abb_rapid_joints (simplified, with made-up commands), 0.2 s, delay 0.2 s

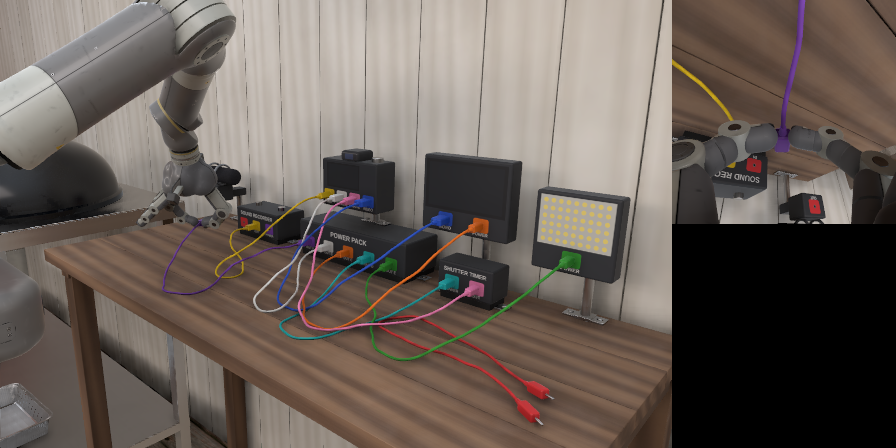R joints 26 56 71 107 -88 53 -59, 620 293 68, 30 27 -92, -54 84 7, 9, tips 0 -18 157, 30 126 156, 0 14 160, -30 126 156. Torso joints 722. Base. Camera -51 -783 392, 70 67 -25, 69 -72 0
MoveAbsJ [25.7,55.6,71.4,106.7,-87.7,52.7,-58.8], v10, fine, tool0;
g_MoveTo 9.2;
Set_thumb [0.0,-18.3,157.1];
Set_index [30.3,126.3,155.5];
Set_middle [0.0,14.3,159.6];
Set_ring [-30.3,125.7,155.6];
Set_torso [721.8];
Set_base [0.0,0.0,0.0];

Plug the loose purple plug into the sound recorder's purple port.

MoveAbsJ [21.3,53.0,63.0,103.9,-95.7,55.0,-28.7], v200, fine, tool0;
g_MoveTo 0.0;
Set_thumb [0.0,-6.5,150.4];
Set_index [30.3,126.7,155.4];
Set_middle [0.0,-4.7,148.5];
Set_ring [-30.3,125.9,155.3];
